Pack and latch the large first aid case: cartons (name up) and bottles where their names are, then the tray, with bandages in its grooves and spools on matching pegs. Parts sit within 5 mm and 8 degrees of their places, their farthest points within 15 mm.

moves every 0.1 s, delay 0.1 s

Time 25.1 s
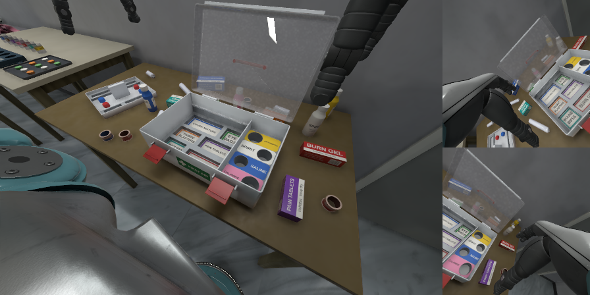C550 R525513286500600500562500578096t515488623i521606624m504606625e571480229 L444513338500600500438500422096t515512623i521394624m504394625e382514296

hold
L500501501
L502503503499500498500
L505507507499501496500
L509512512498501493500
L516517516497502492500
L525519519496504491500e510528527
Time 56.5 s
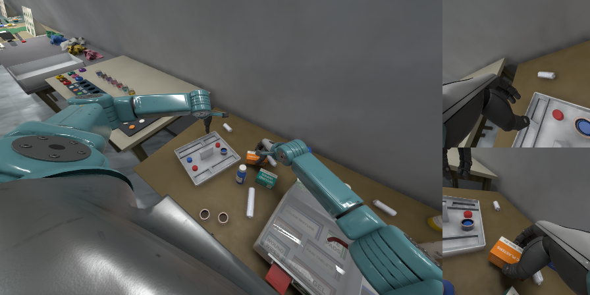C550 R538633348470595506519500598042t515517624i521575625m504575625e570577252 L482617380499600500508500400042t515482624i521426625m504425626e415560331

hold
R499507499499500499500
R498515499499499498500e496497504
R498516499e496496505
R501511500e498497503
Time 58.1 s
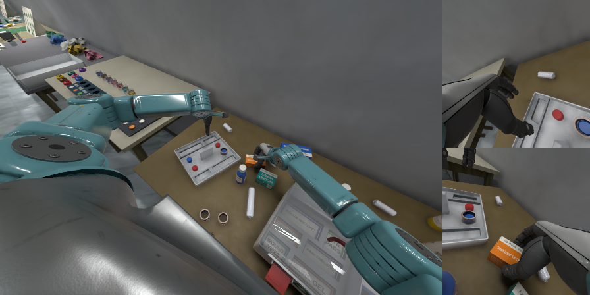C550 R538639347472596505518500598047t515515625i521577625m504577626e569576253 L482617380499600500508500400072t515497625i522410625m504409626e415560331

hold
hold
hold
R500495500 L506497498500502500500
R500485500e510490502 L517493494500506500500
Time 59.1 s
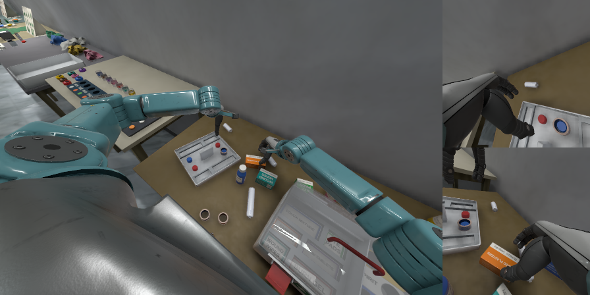C550 R544627346472596505518500598058t515510625i521583625m504583626e579570252 L497611374499600500487500401074t515498624i522410625m504409626e422562334

R551477490499502500500e531487484 L538489483500519499500
R552480490499504498500e528487484 L536492482500520500500
R552482490499507497500e524489483 L535494482500520500500
R552484489499509496500e520493483 L534494482500519500500
R552486488499511496500e518493483 L533496481499519500500
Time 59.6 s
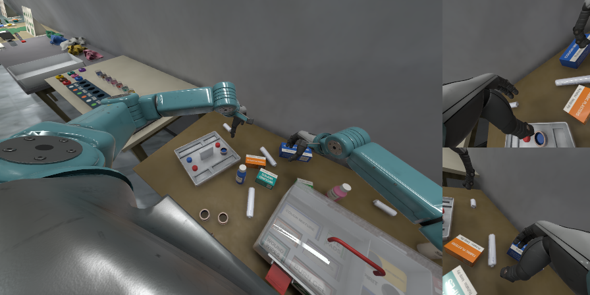C550 R567616341474596506523500597058t515510625i521583625m504583626e594563243 L515606366499600501456500410074t515498624i522410625m504409626e432563337

R552487487498512495500 L532498480500519499500
R553488486498512495500 L532500480500519499500
R552491485498512495500 L531501480500519500500
R553493484498513495500 L531503479500519500500
R552495483497513495500 L530505479500519499500
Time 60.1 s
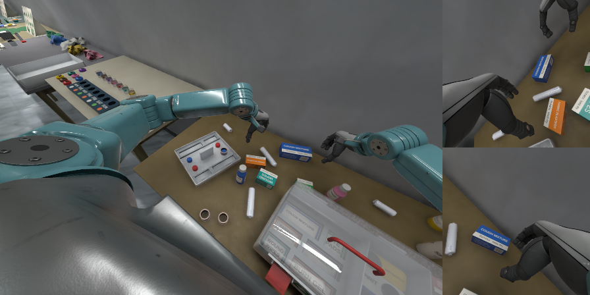C550 R596609334483598508542500591058t515510625i521583625m504583626e603559235 L533605356500600501427500431074t515498624i522410625m504409626e443565338

R551497481497512495500e511491488 L529506479499519499500
R550500478497512495500e511492488 L528508478499519500500
R550504476497513496500e509495487 L528509478500519500500
R548508474496512496500 L528511477500519500500
R546512472496511496500 L528512477500519499500
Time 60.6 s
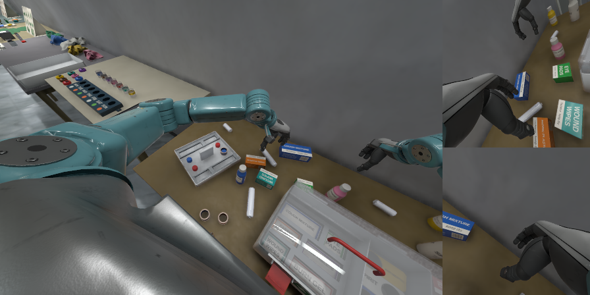C550 R624608324493600505562500578058t515510625i521583625m504583626e609556228 L548608344500600500408500461074t515498624i522410625m504409626e455567337

R542518469497510496500 L529514476500519499500
R538523467497509497500 L529516476500519500500e527502494
R533529466498507498500 L529517475500519500500
R527534467 L530518475500519499500
R520536472 L530521474500519499500
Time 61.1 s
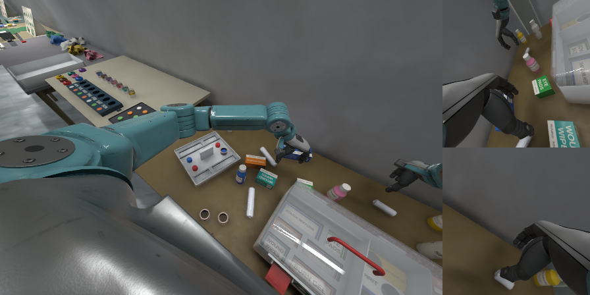C550 R646616308499600500576500565058t515510625i521583625m504583626e612559220 L564615331500600500400500495074t515498624i522410625m504409626e469569334

R512534480 L531523473500519500500
R505526489e498507497 L528522476500516500500
R502514495e499502500 L524518481500513500500
L516513487500509500500
R499501500 L508506493
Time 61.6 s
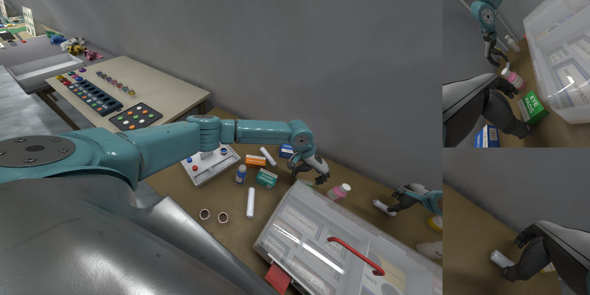C550 R654633296500600500577500564058t515510625i521583625m504583626e612564215 L580628317500600500404500530074t515498624i522410625m504409626e487572324

L502502498500501499500
hold
hold
hold
L499510500
